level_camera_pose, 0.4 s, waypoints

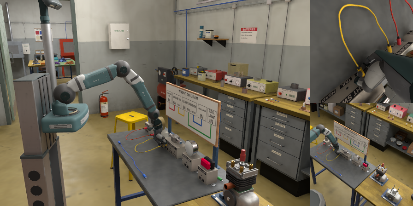R 67 713 1508, 60 71 -37, -32 64 69, 1, tips 20 35 106, 19 57 107, 6 45 63. Base. Camera 1521, 0 27 96, 100 0 0
R517678627560571463468564569001t500500500i500500500m500500500 B500500500

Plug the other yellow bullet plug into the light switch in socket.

R517677627561570463468564570005t500496501i500503500m500500499
